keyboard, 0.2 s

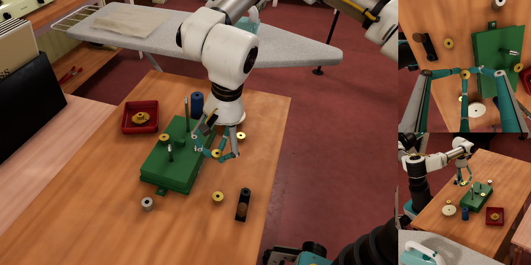R 40 525 456, -5 100 8, -50 -9 86, 21, tips 0 -17 198, 15 8 199, -15 9 199. Camera 598, -1 70 71, 100 1 0

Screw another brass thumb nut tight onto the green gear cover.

> a11 r9 w9 q8 x15
